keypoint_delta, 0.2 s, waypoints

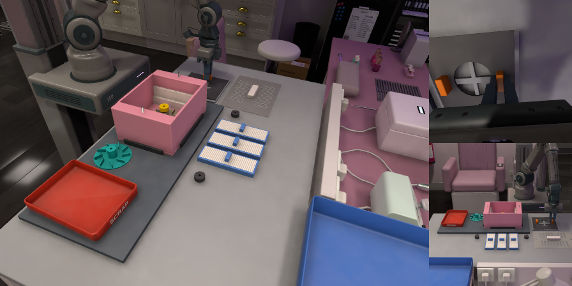R -2 512 987, 0 100 0, 34 0 94, 11. Base. Camera 1399, 3 65 76, 100 -5 0

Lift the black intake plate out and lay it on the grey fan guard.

R500501500495500487505500513 B500500500
